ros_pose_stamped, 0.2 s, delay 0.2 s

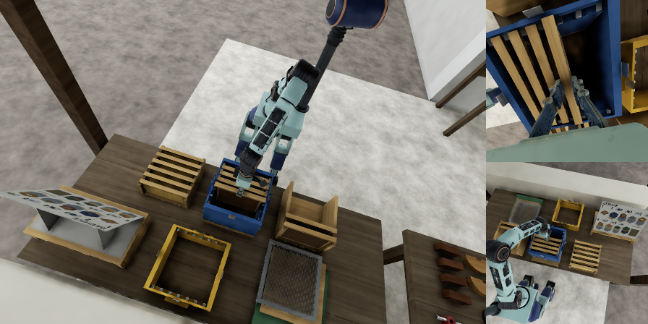R 532 -41 224, 0 0 -100, 100 1 0, 21. Base. Camera 1042 -30 1228, -55 -4 -83, -29 95 15
pose: {position: {x: 0.5315, y: -0.0414, z: 0.2244}, orientation: {x: 0.702, y: 0.712, z: -0.002, w: 0.001}}
gripper: {position: 0.0212}
base: {forward: 0.0000, left: 0.0000, turn_left: 0.000}

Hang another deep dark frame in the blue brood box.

pose: {position: {x: 0.5314, y: -0.0415, z: 0.2126}, orientation: {x: 0.702, y: 0.712, z: -0.001, w: 0.000}}
gripper: {position: 0.0004}
base: {forward: 0.0000, left: -0.0001, turn_left: 0.000}
